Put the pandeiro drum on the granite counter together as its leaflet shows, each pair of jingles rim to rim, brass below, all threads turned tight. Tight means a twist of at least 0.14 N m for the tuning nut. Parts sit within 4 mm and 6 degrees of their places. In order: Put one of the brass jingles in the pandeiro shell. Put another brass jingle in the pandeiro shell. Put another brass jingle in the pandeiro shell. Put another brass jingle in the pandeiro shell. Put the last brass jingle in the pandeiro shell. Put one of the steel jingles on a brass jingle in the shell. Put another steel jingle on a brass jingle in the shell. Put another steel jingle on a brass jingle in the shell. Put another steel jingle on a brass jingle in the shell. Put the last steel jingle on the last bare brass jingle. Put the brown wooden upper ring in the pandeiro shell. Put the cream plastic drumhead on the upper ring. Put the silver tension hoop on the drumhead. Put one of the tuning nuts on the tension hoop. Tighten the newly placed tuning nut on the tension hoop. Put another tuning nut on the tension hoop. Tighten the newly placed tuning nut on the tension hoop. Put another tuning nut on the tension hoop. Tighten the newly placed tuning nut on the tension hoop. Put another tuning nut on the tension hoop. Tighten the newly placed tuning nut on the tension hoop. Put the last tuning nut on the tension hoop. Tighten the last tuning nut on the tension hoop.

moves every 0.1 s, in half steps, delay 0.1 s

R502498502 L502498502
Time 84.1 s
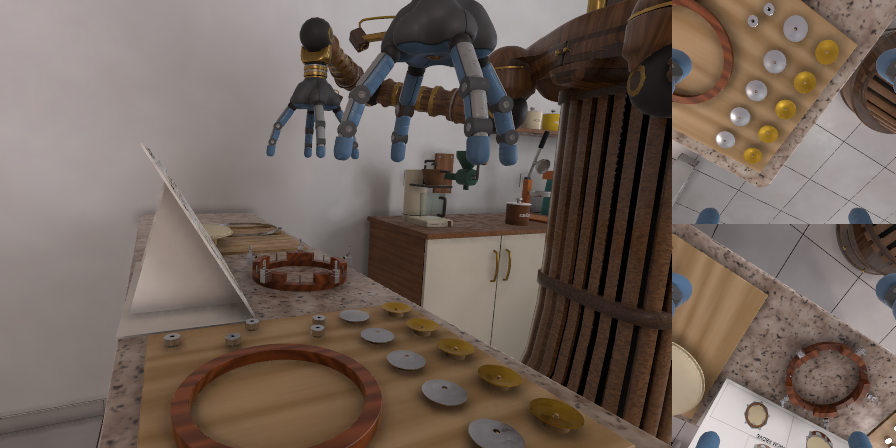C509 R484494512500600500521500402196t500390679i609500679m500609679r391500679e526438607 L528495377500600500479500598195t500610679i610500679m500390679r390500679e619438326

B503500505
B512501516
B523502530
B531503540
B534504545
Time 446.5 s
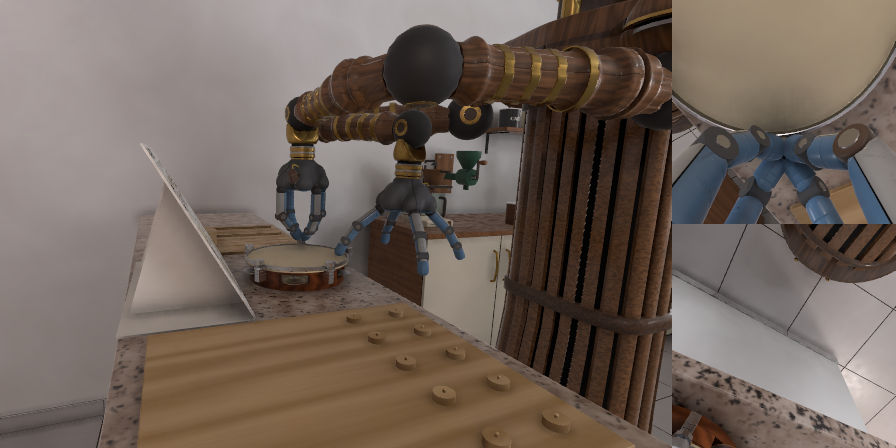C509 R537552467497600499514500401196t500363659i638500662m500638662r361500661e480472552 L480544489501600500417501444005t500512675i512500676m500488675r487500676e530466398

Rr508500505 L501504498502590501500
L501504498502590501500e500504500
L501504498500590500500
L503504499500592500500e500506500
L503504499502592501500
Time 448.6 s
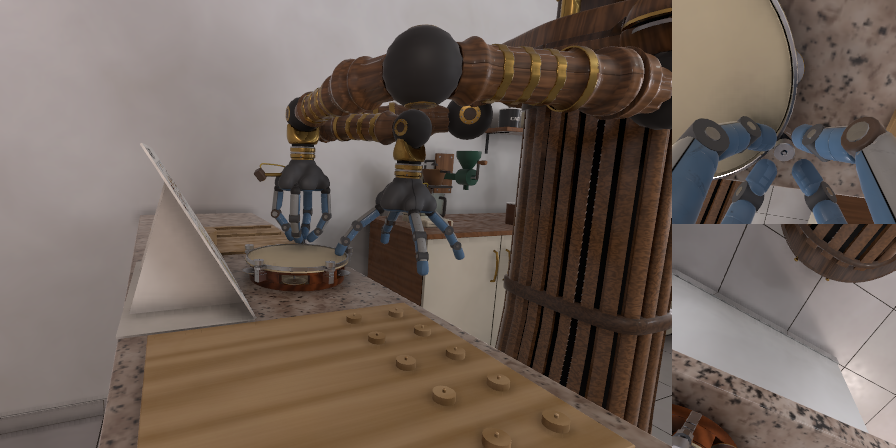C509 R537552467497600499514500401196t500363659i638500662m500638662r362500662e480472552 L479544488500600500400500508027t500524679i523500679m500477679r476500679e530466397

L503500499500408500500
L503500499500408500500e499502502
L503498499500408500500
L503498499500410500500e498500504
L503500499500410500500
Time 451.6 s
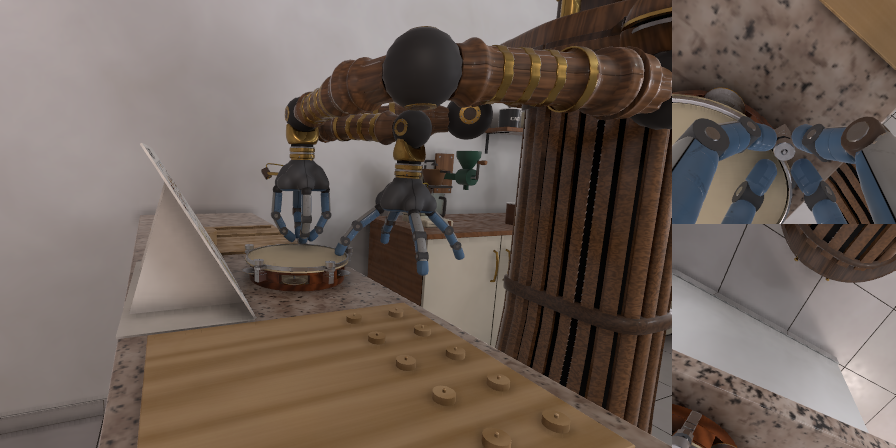C509 R537552467497600499514500401196t500363659i638500662m500638662r362500662e480472552 L479544488500600500473500596027t500524679i523500679m500477679r477500679e530467397

Lt500498500m500501500r501500500
Lt500494500i495500500m500505500r506500500
L503494499
L502494501t500494500i495500500m500506500r506500500
Lt500494500i495500500m500506500r506500500
Lt500494500i495500500m500506500r506500500
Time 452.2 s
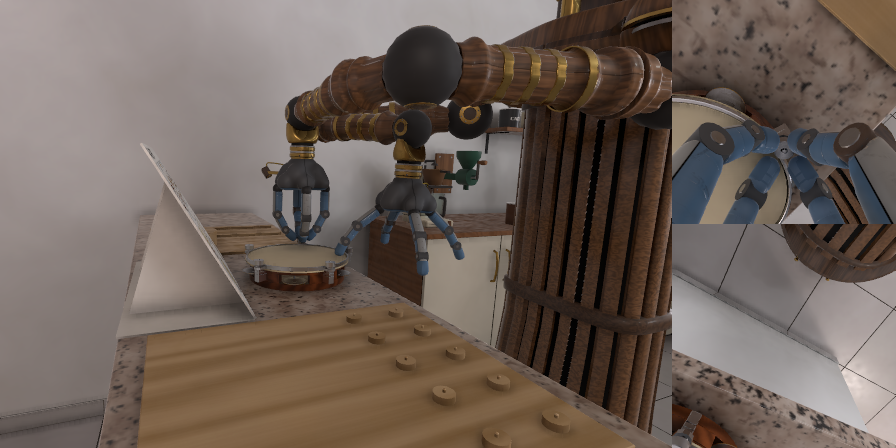C509 R537552467497600499514500401196t500363659i638500662m500638662r362500662e480472552 L479544489500600500474500596017t500518679i519500679m500481679r482500679e530466398

Lt500494499i495500499m500506499r506500499
Lt500499499i494500500m500501499r501500499
Li494500500
L503504499t500494497i493500496m500509495r509500495
L503506499t500491496i492500494m500511494r512500494
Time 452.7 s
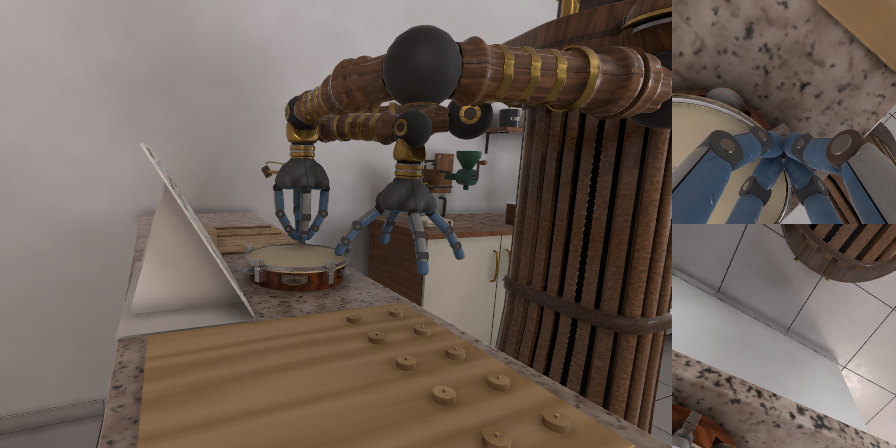C509 R537552467497600499514500401196t500363659i638500662m500638662r362500662e480472552 L479543489500600500474500596008t500513679i513500680m500485679r486500679e530466398

L505510498500510500500i492500493m500512494r513500494e499502502
L503516499500524500500t500492496i491500494m500512494r512500494
L501518498500548500500i489500494m499513494r513500494
L501518498500574500500t500491495i488501493m500514493r514500493e500510500
L501518498500588500500i487501493m500515492r515500492e502504501
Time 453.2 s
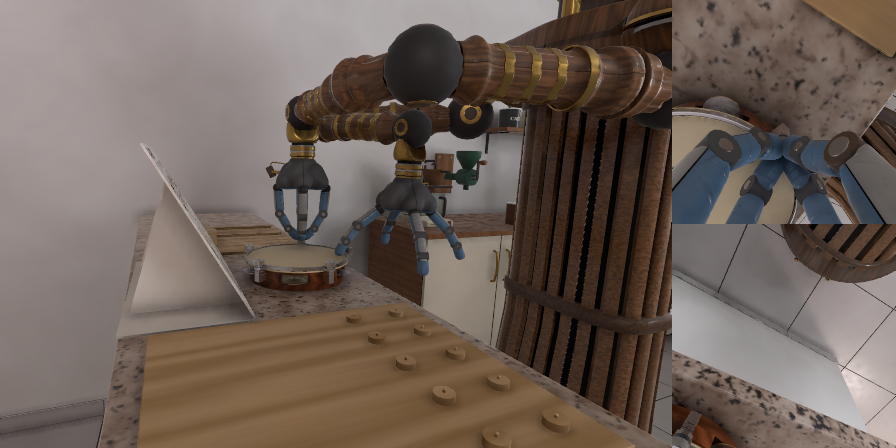C509 R537552467497600499514500401196t500363659i638500662m500638662r362500661e480472552 L479543489500600500494500600003t500510678i512499678m500488678r489500678e530466398

L503518499500592500500t500490494i486501491m500516491r516500491e499508502
L503518499502592501500t500489493i485501490m500516490r517500490e500512500
Rr506501504 L503518499502592501500t500488493i484501490m500518489r518500489e502518496
L503518499500590500500i483501489r519500488e499510502
L503518499500590500500t500487492i482501488m500519488r520499487
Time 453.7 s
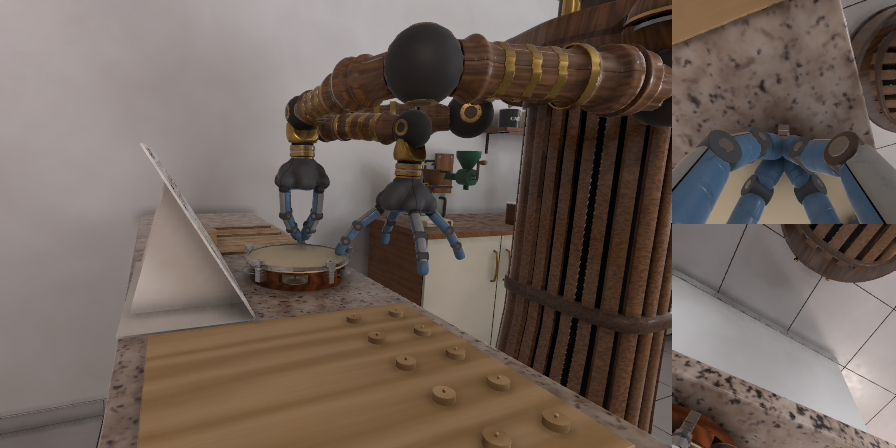C509 R537552467497600499514500401196t500363659i638500662m500638662r362499662e480472552 L479543489500600500572500570001t500510678i512499678m500489678r489501678e530466398

L503518499500592500500t500486492i480501487m500520487r521499487e500514500
Rr506501504 L503516499502592501500t500486491m500522486r522500486e500510500
L503516499502592501500t500485491i478501486r523500485e500510500
L503516499500592500500t500485490i477501485m500523484r524500484e499508502
L504516500500592500500t500484490i476501484m500524484r525500483
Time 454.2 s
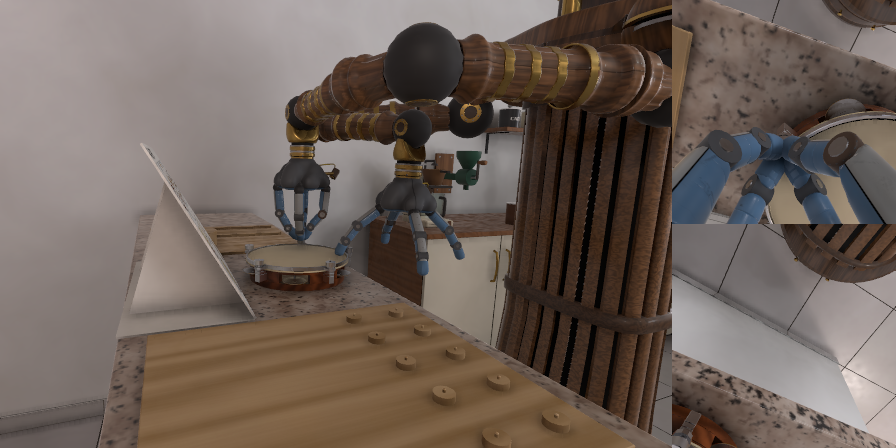C509 R537552467497600499514500401196t500363659i638500662m500638662r362500662e480472552 L479543489500600500599500490000t500509678i512499678m500489678r489500678e530465398

L504516500500592500500t500497501i502501501m500498501r498500501e500514500
L503516499500590500500
L503516499500590500500t500497498i493501496m500507496r508500496e500510500
L503518499500592500500t500490493i481502489m500520489r520502489e500510500
L503518499500592500500t500485489i473502483m500528482r528502482e500510500
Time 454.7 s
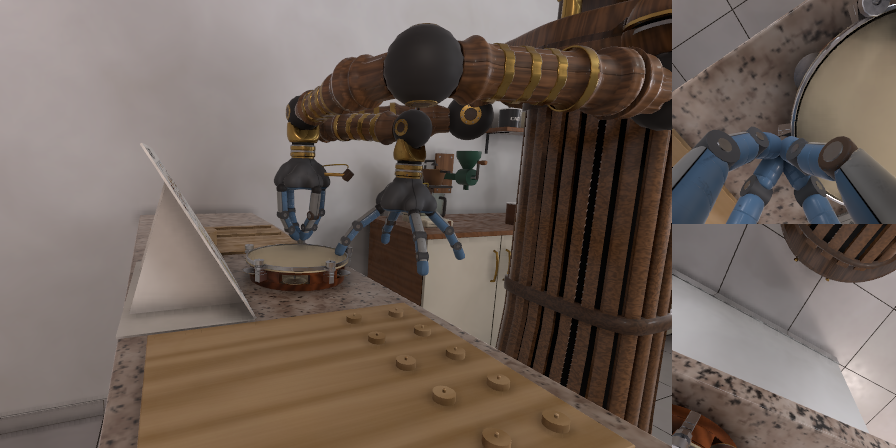C509 R537552467497600499514500401196t500363659i638500662m500638662r362500661e480472552 L479543489500600500556500417001t500507679i513498679m500487679r487498679e530466398

L503516499500592500500m500526483e500510500
L503516497500592500500e500512500
L503516497500592500500e500512500
L503516497500592500500t500501500i499501500m500501500r501501500e500510500
L503516497500590500500t500494496i490501494m500511494r511501494e500510500
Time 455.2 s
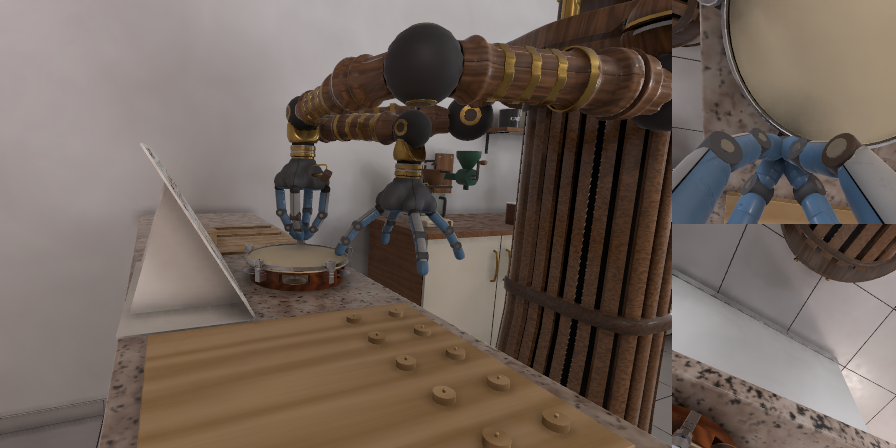C509 R537552467497600499514500401196t500363659i638500662m500638662r362500661e480472552 L479543489499600500471500404000t500508678i511499678m500489678r489499678e530466398

L503516497500590500500t500487492i480501487m500520487r520501487e499512502
L503516497500592500500t500483489i475501483m500525483r526501483e499512502
L503516497500592500500e499510502
L503516497500592500500e498510504
L502518496500588500500e498510504
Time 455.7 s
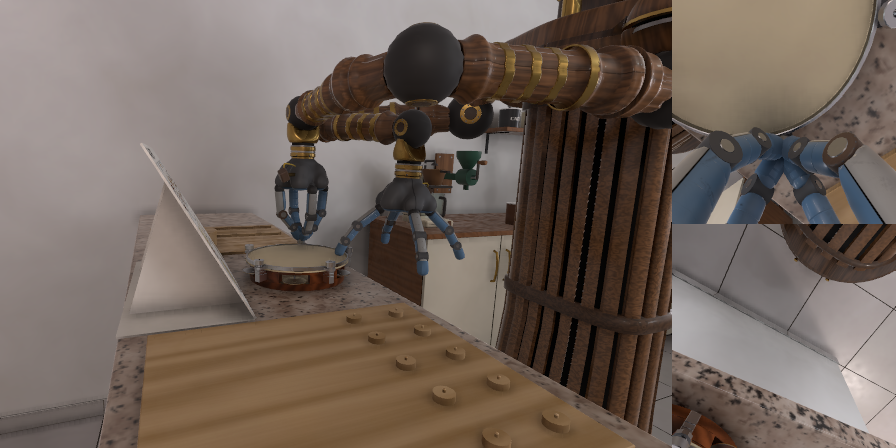C509 R537552467497600499514500401196t500363659i638500662m500638662r362500661e480472552 L479544489500600500408500461000t500509678i512499678m500489678r489499678e530466398

L502520496500568500500
L501524498500548500500
L501524498500540500500
L503524499500540500500
L503524499500540500500e499510502
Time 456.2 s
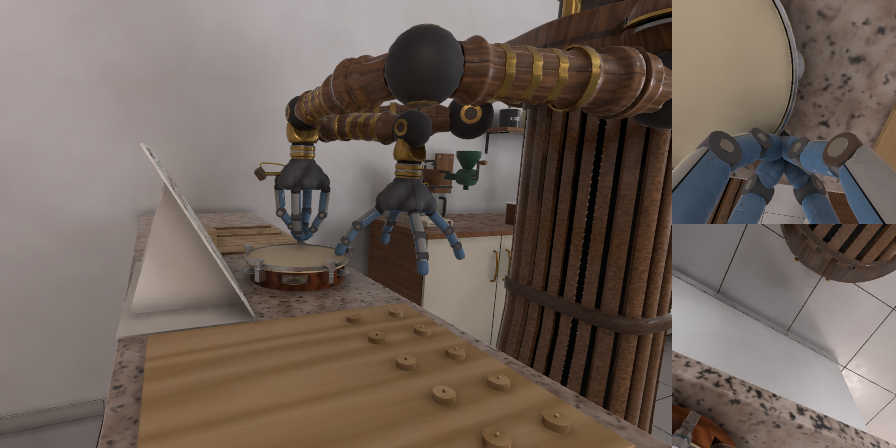C509 R537552467497600499514500401196t500363659i638500662m500638662r361500661e480472552 L479544489500600501402500519000t500509678i512499678m500489678r489499678e530466398

Rr507501505 L503524499498540499500e501506503
L503524499497540501500
L503524499499538502500
L503524497500532500500
Rr508500505 L502524496500526500500
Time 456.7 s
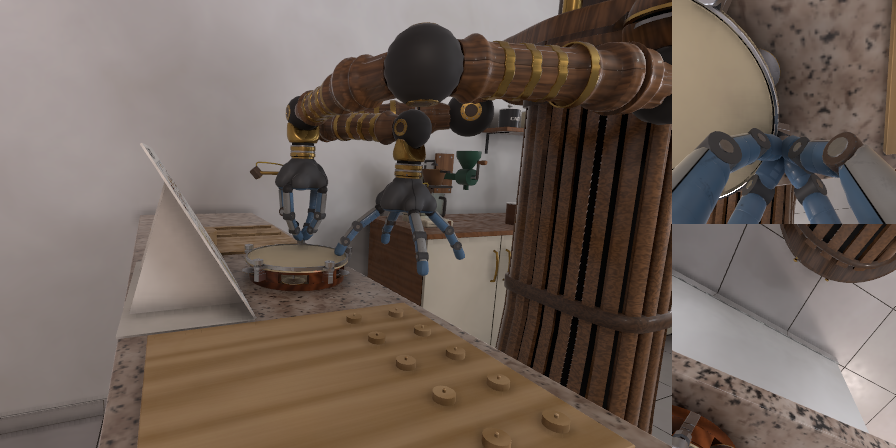C509 R537552467497600499514500401196t500363659i638500662m500638662r361500661e480472552 L479543489500600500415500553000t500509678i512498678m499489678r489500678e530466398

L501524498500516500500
hold
Rr508500505
hold
L503522499r525499483
L503512499t500490493i483503488m502517488r517499488
Rr509500506 L503502499t500504498i499503496m502500496r501499496
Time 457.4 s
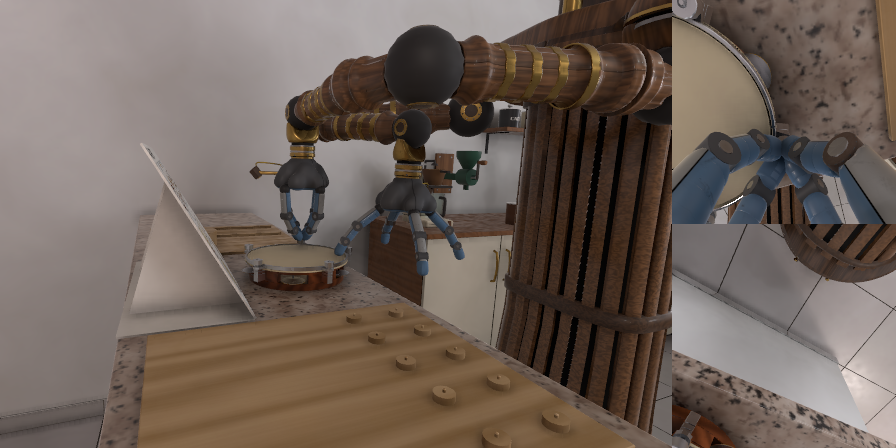C509 R537552467497600499514500401196t500363659i638500662m500638662r361500661e480472552 L479543489500600501421500562001t500509678i512497678m498489678r489501678e530466398

L503500499t500513501i511503500m502489500r489499500
L503498499t500513501i513502501m502488501r488499501
Lt500511502i511501503
Li505500502
Lm500498501
